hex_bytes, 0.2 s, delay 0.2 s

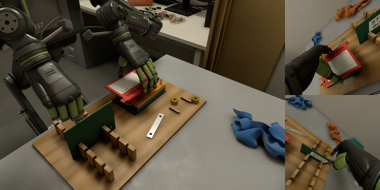R -167 362 363, 0 100 0, 76 0 -65, 7, tips 15 31 124, 15 63 126, 7 43 74, -10 40 66, -22 39 60. L -32 425 579, 1 100 -1, -73 1 68, 96, tips 17 15 122, 22 -101 123, 3 -101 123, -13 -114 118, -28 -111 98. Base. Camera 1314, -1 64 77, 100 1 0

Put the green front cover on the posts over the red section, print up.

80580081C800800800ED18008008008008008008008008008008008008008008007BF7FC8058008008001BA800800800800800800800800800800800800800800800800800800
